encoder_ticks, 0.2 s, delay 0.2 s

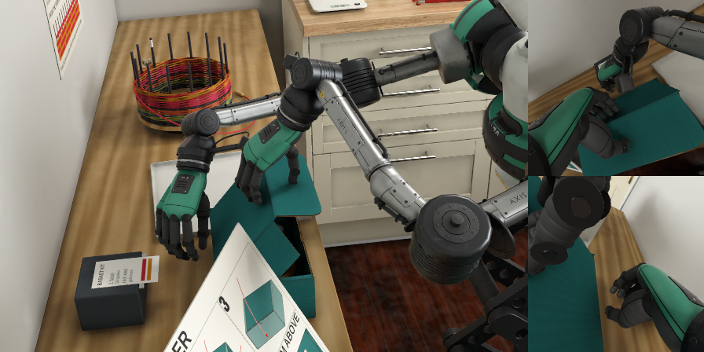R joints 83 5 -58 39 84 -64 -36, 675 26 98, -6 11 -99, 50 86 7, 23, tips 15 28 124, 21 66 125, 4 66 125, -12 66 122, -28 68 109. L joints 85 27 -60 102 56 -100 72, 531 22 213, -15 -16 -98, -98 -10 17, 51, tips 15 -13 124, 21 -80 125, 4 -80 125, -12 -81 122, -28 -83 109. Torso joints 205. Base. Camera 607 1091 856, -5 -86 -51, -99 9 -6
2995,2109,1389,2493,3008,1322,1634,23,15,28,124,21,66,125,4,66,125,-12,66,122,-28,68,109,3017,2351,1363,3212,2683,916,2862,51,15,-13,124,21,-80,125,4,-80,125,-12,-81,122,-28,-83,109,205,0,0,2048

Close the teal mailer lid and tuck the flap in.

2968,2128,1385,2534,2997,1338,1649,23,16,28,124,21,66,125,4,65,125,-12,65,121,-28,68,109,3016,2351,1363,3212,2684,916,2863,51,15,-14,124,21,-80,125,4,-80,125,-12,-81,122,-28,-83,109,205,0,0,2048
